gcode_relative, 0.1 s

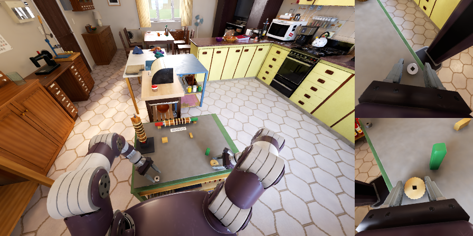R 330 -341 33, 30 65 -70, 91 -42 0, 57. L 310 65 61, -46 -55 -70, -77 64 1, 52. Base. Camera 22 -17 834, 70 -14 -71, -19 -98 0

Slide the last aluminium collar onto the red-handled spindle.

T1 G91 G1 X0.2 Y0.5 Z5.5 A0.0 B0.0 C0.0 S49.7
